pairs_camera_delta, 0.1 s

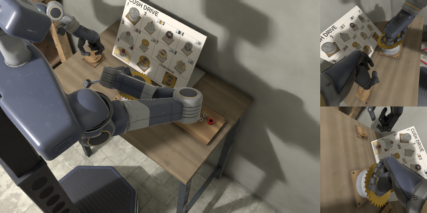R -158 -83 1415, 20 52 83, -11 -83 55, 7, tips 18 31 106, 18 63 108, 7 43 74, -10 40 66, -21 39 59. L -286 -217 1444, 4 75 66, -99 9 -5, 6, tips 18 -31 106, 18 -62 108, 6 -43 74, -10 -40 66, -21 -39 60. Base. Camera 1226, 0 -56 -83

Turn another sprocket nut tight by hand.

R: position x=+25 y=-2 z=+2 rotation rx=-0.1 ry=+0.2 rz=+0.1 grip=-1 thumb thumb_x=+1 thumb_y=+1 thumb_z=+0 index index_x=+0 index_y=+0 index_z=+0 middle middle_x=+0 middle_y=+0 middle_z=-1 ring ring_x=+0 ring_y=+0 ring_z=+0 little little_x=+0 little_y=+0 little_z=+0 | L: position x=+0 y=-1 z=+1 grip=+1 thumb thumb_x=+0 thumb_y=+0 thumb_z=+0 index index_x=+0 index_y=+0 index_z=+0 middle middle_x=+0 middle_y=+0 middle_z=+0 ring ring_x=+0 ring_y=+0 ring_z=+0 little little_x=+0 little_y=+0 little_z=+0 | base forward=+0 left=+1 turn_left=+0.1
